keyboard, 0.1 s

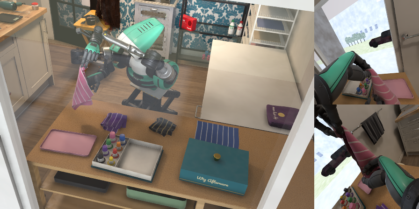R -294 961 1414, 17 31 -94, -98 0 -18, 11, tips 15 34 124, 24 60 125, 6 60 125, -10 40 66, -22 39 60. L -329 804 1412, -27 81 -53, -18 49 85, 0, tips 15 -39 125, 24 -48 125, 5 -49 126, -10 -43 56, -22 -42 51. Base. Camera 1993, 4 59 81, 100 -7 0

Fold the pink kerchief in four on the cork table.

-
